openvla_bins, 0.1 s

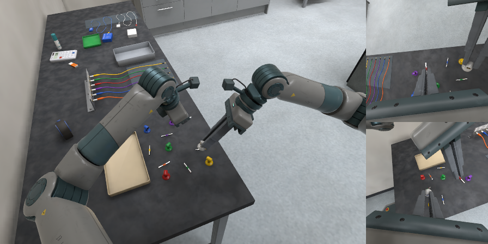R 75 64 699, -56 65 51, 8 -57 82, 13. L -1 -10 770, 23 30 92, 48 79 -38, 5. Camera 682, -5 -68 -73

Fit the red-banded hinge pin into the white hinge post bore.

128 128 128 128 128 128 0 125 133 120 130 135 140 0
